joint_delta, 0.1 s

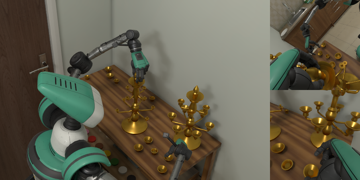R joints 90 64 -75 107 104 -50 17, 535 -122 78, -22 45 -86, 88 48 3, 38, tips 15 11 125, 15 83 125, 6 44 74, -10 40 66, -21 39 60. L joints 129 49 -77 78 132 -99 -45, 490 185 332, 0 -1 -100, 4 100 0, 23, tips 18 -26 125, 24 -64 126, 6 -62 126, -10 -43 56, -22 -42 51. Torso joints 157. Base. Camera -166 -1066 1336, 36 71 -61, 90 -43 4

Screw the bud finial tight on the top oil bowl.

R500500500500500500500499t500500500i500500500m500500500r500500500l500499500 L500501501501499500503503t500502500i500498500m500498500r500501500l501500501 B500500500
